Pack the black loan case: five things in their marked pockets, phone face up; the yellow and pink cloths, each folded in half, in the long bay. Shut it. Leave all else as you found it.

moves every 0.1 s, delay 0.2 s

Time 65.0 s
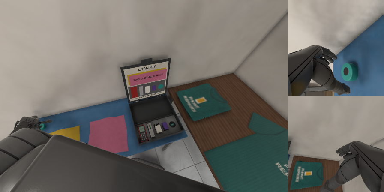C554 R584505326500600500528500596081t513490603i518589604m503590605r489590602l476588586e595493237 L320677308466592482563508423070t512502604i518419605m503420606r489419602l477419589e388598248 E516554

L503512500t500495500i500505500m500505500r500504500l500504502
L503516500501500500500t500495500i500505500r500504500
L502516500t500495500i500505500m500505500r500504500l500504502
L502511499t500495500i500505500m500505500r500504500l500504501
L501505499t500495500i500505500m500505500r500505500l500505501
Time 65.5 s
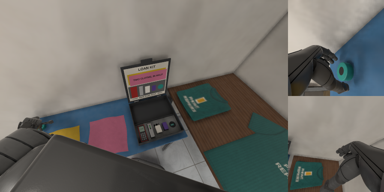C554 R584505326500600500528500596081t513490603i518589604m503590605r489590602l476588586e595493237 L320681309467593482563508423060t512498604i518424605m503424606r489423602l477422591e389600250 E516554

Lt500495500i500505500m500505500r500505500l500504500
Lt500495500i500505500m500505500r500505500l500501499
Lt500496500i500505500m500505500r500505500l500499499
Lt500496500i500505500m500505500r500505500l499498498
Lt500496500i500505500m500506500r500505500
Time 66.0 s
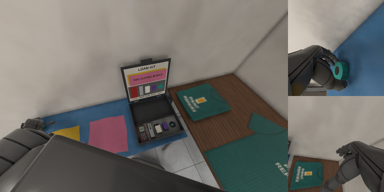C554 R584505326500600500528500596081t513490603i518589604m503590605r489590602l476588586e595493237 L320683309467593483563508423046t513490604i518432605m503432606r489430602l478432593e391602253 E516554

Lt500496500i500505500m500506500r500505500
Lt500501500i500502500m500506500r500505500l500502499
Lt500495500i500502500m500501500r500507500l500508500
Lt501488498i500505499m500501499l500510500
Lt501480496i500508498m500502498
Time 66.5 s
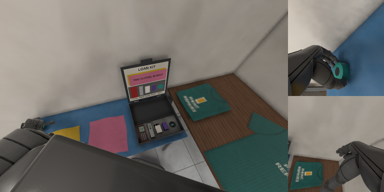C554 R584505326500600500528500596081t513490603i518589604m503590605r489590602l476588586e595493237 L320683309467593483563508423039t512489605i518437605m503438606r489437602l477431591e391602253 E516554

Li499509498m500505498
Lt501482497i499512498m500508498r500502500l500502500
Le496496501
Lm501508498e492490502
L501499499e488485505
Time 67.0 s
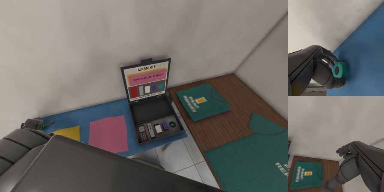C554 R584505326500600500528500596081t513490603i518589604m503590605r489590602l476588586e595493237 L320683309467593483563508423036t513485604i518436605m503436605r489443602l477441592e391602253 E516554

Le487483507
Le488482509
Le489482511
Le491483512
Le492484513
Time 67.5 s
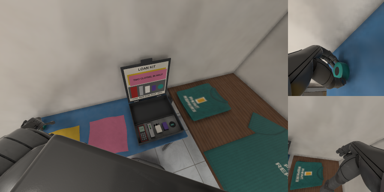C554 R584505326500600500528500596081t513490603i518589604m503590605r489590602l476588586e595493237 L320683309466593483563509423036t512486604i518437605m503437605r489444602l477441592e386595255 E516554

Le494485514
Le495487515
L500496498
L500486498e488477507
L501475498
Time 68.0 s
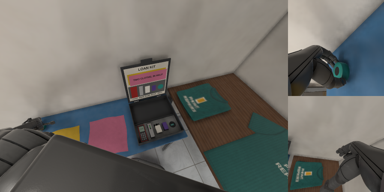C554 R584505326500600500528500596081t513490603i518589604m503590605r489590602l476588586e595493237 L320683309466593483563509423036t512486604i518437605m503437605r489444602l477441592e384590260 E516554

L505462498500501499500
L513456498499503498500
L528456500499506497500
L544463501499510495500
Re499499501 L562474501499515493500e505439539
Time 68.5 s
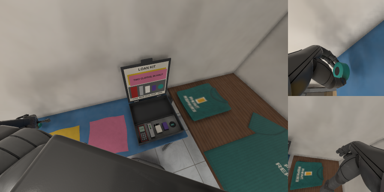C554 R584505326500600500528500596081t513490603i518589604m503590605r489590602l476588586e595493237 L322671309466593484562509422036t512486605i518437605m503437605r489444602l477441592e377574262 E516554

L573484501499518492500e509454532
L577489500499520491500e509465523
L578491500499521490500
L579493500499521490500
L580493502499522490500e506483510
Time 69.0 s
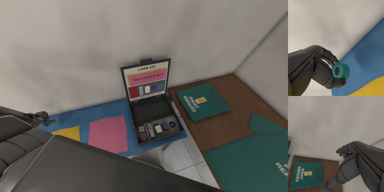C554 R584505326500600500528500596081t513490603i518589604m503590605r489590602l476588586e595493237 L351662310472596491540503409036t512486605i518437605m503437605r489444602l477441592e379548275 E516554

L581493503500522490500e506488510
L581494503500522490500e504493507
L581494503500521491500e503499505
L581494503500520492500e500503501
L580495503501519492500e499509500
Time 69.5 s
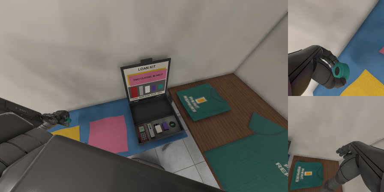C554 R584505326500600500528500596081t513490603i518589604m503590605r489590602l476588586e595493237 L380660311482598496514499401036t512486605i518437605m503437605r489444602l477441592e381543279 E516554

L581495502501518493500
L581497502501517494500
L582497502501516495500
L579497503502514496500
L578496503502512497500
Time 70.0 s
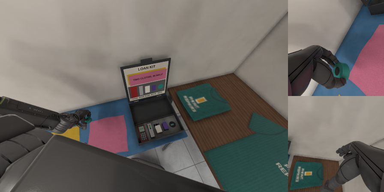C554 R584505326500600500528500596081t513490603i518589604m503590605r489590602l476588586e595492237 L413658312490599499489498401036t512486605i518437605m503437605r489444602l477441592e380547278 E516554

L578497503502511497500
L582498503502511498500
L585499503502510498500
L586500503503508500500e549581498
L585501502503507500500
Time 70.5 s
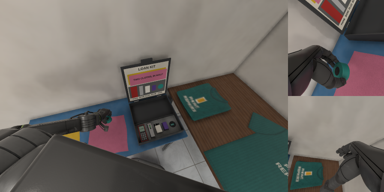C554 R584504326500600500528500596081t513490603i518589604m503590605r489590602l476588586e595492238 L445658313493600502474500403036t512486605i518437605m503437605r489444602l477441592e379581258 E516554

L583501501503505501500t502482496i500511498m500506499
L582502500503504502500
L581502499504503503500
L581502499504503503500
L581503499504502503500e584537498
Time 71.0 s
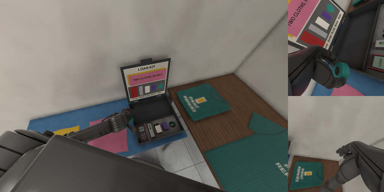C554 R584505326500600500528500596081t513490603i518589604m503590605r489590602l476588586e595492237 L479660314491599506466503406036t513486604i518437605m503437606r489444602l477441592e402611258 E516554

L580503499503502503500e586529495
L580503499503502503500
L579503499503502504500
L578504499504502504500
L577505499503502503500e572494515
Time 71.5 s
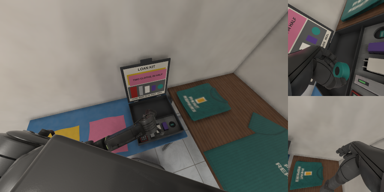C554 R584505326500600500528500596081t513490603i518589604m503590605r489590602l476588586e594492237 L512662314486598511464505407036t513486604i518437605m503437606r489444602l477441592e436627258 E516554

L572508499503502502500e563487524
L559513499503502502500e550483530
L544518500e538482529
L528523500e527485524
L517526500501500500500e519488518
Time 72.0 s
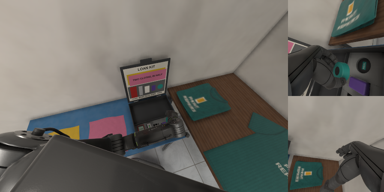C554 R584505326500600500528500596081t513490603i518589604m503590605r489590602l476588586e594492237 L541665314481597516461507408036t513486604i518437605m503437606r489444602l477441592e464624266 E516554

L509526500e513490515
L503523500e508492512
L500514501
L499507500
hold
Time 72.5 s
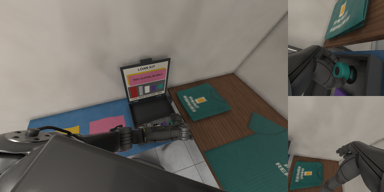C554 R583505326500600500528500596081t513490603i518589604m503590605r489590602l476588586e594492237 L548675314480596517460508409036t513486604i518437605m503437606r489444602l477441592e473619273 E516554

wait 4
L498500500
hold
hold
L498499500
hold
hold
hold
L498501498
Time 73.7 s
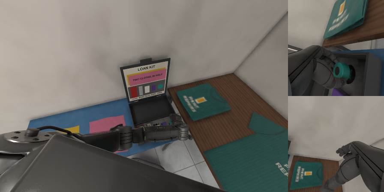C554 R583505326500600500528500596081t513490603i518589604m503590605r489590602l476588586e594492237 L548676315480597517460508409036t513486604i518437605m503437606r489444602l477441592e473619274 E516554

L498503497500501500500e499499504
L498504496e499498506
L498505498e500497507
L498506499e502496506
L498506500e502496506
L499506499e503496506
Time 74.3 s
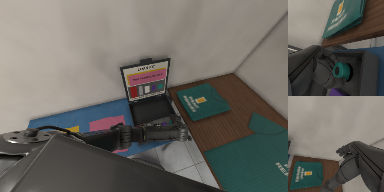C554 R583505326500600500528500596081t513490603i518589604m503590605r489590602l476588586e594492237 L548678314480596517460508409036t513486604i518437605m503437606r489444602l477441592e473618275 E516554

L499506499e503496505
L499506500e503497504
L498504500
L499499500
L498498500
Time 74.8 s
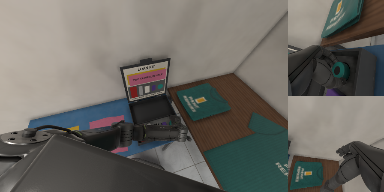C554 R583505326500600500528500596081t513490603i518589604m503590605r489590602l476588586e594492237 L548680314480596518460508409036t513486604i518437605m503437605r489444602l477441592e474617278 E516554

hold
hold
hold
hold
hold
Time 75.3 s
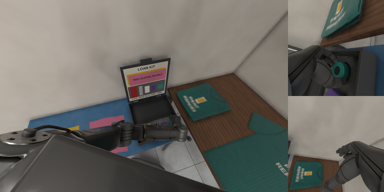C554 R583505326500600500528500596081t513490603i518589604m503590605r489590602l476588586e594492237 L548680314480597517460508409036t513486604i518437605m503437606r489444602l477441592e474617278 E516554

L500500500
L501501500
L501501501499498500500e506495504
L499501502499497500500e505494506
L497500502500498500500e502495508
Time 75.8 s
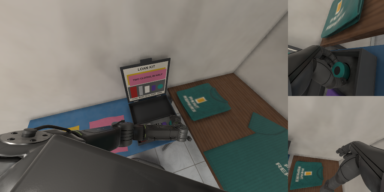C554 R583505326500600500528500596081t513490603i518589604m503590605r489590602l476588586e594492237 L548680314480596517460508409036t513486604i518437605m503437606r489444602l477441592e474617278 E516554

L495500501500500500500e497496508
L495501499500503500500e494497509
L494501498500504500500e493498509
L496501497
L497501496499502500500t500482496i498512497m501506498
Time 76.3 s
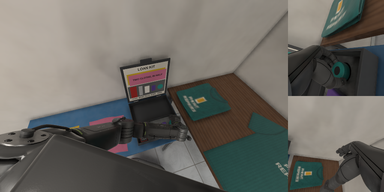C554 R583505326500600500528500596081t513490603i518589604m503590605r489590602l476588586e594492237 L547680314480597517460508409036t513486604i518437605m503437605r489444602l477441592e474615281 E516554

L499501496499499500500
L500501496499497500500t499484497
L501500498500496500500
L502500499500496500500
L502500501500499500500
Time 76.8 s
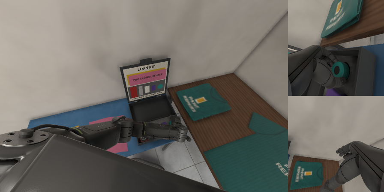C554 R583505326500600500528500596081t513490603i518589604m503590605r489590602l476588586e594492237 L548680313481597517460508409036t513485604i517436605m503436605r489444602l477441592e474615281 E516554

L501500502499501500500
L499500502
L496501501
Lt501482496i500511498m501506499
L496502500
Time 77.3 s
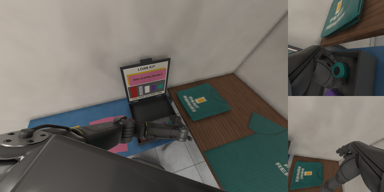C554 R583505326500600500528500596081t513490603i518589604m503590605r489590602l476588586e594492237 L548680314480597516460508408036t512486604i517437605m503437605r489444602l477441592e475614282 E516554

hold
hold
L498502500t501485497i499509499m501505499
L498502500500500500500t500494500i500503500m500502500
Lt500501500i500499500m500499500
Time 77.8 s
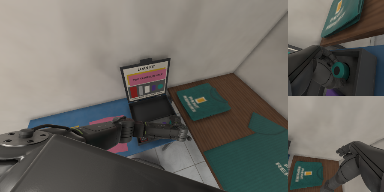C554 R583505326500600500528500596081t513490603i518589604m503590605r489590602l476588586e594492237 L548680314481597517460508409036t512486604i518437605m503437605r489444602l477441592e475614282 E516554

Lt500501500i500499500r500498500l500498500
Lt500501500i500498500m500498500r500497500l500497500
L498498499t500502500i500498500m500497500r500496500l500496500
L498493499t500505500i500495500m500495500r500494500l500494500
L498487499t501504500i500495500r500490500l500489500
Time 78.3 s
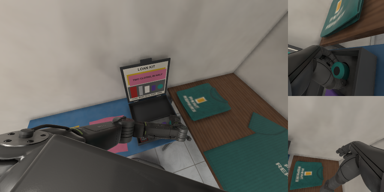C554 R583505326500600500528500596081t513490603i518589604m503590605r489590602l476588586e594492237 L548681314480597517460508409041t511488605i518435605m503435605r489441602l477439592e475614281 E516554

L499481499t501502500i500497500m500497500r500490500l500491500
L499478499
L499483499
L499490500
hold
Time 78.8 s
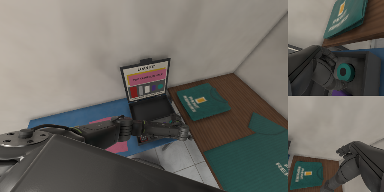C554 R583505326500600500528500596081t513490603i518589604m503590605r489590602l476588586e594492237 L548675314481597517460508409049t512492605i518430605m503430605r489430602l477428592e473614283 E516554

hold
hold
hold
L499499499e502495507
Le503489515
Le505483521
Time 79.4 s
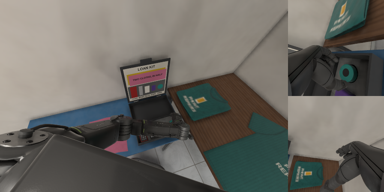C554 R583505326500600500528500596081t513490603i518589604m503590605r489590602l476588586e594492237 L548674314480597517460508409049t512492605i518430605m503430605r489430602l477428592e472614283 E516554

L500498500t500498500i500502500m500502500r500502500l500502500e508478524
L501490499499501499500t501494500m500501500e515461537
L500480499t500498500r500501500e524440547
L494467500499500500500r500501500e526424551
L485459502e521419546
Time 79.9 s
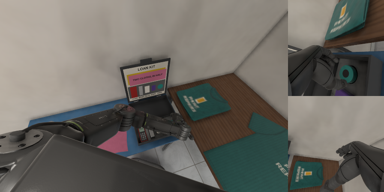C554 R583505326500600500528500596081t513490603i518589604m503590605r489590602l476588586e594492237 L549672313482597517459508409044t513489605i518432605m503431605r489431602l477430592e475607292 E516554

L468460503498498501500e501427541
L451466503497498499500e479441537
L435475502496499497500e457457534
L425482502495499496500e441468530
L420486501494499496500e431476524
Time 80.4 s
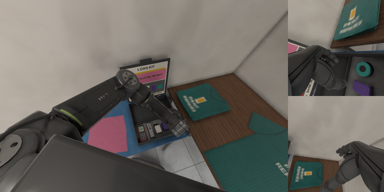C554 R583505326500600500528500596081t513490603i518589604m503590605r489590602l476588586e594492237 L538658314484597516460508409045t512489605i518432605m503431605r489432602l477430592e478578311 E516554

L418488501494499496500e424480517
L418489500494499495500e420480510
L418489500494499495500e415480502
L419490500494499494500e402486490
L419490500495499494500e388497472
